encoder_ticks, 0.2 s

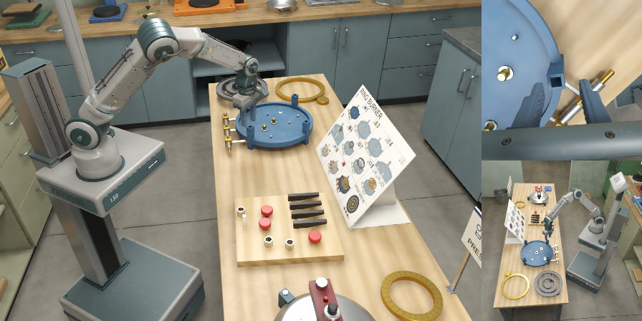R joints -25 41 37 93 -29 55 84, 410 426 132, 0 1 -100, -21 -98 -1, 40. Torso joints 556. Base. Camera 1045 -693 922, -41 68 -60, 87 49 -5
1764,2514,2474,3105,1720,2679,3007,40,556,0,0,2048

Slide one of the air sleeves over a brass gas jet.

1788,2505,2474,3123,1722,2678,2980,40,556,0,0,2048
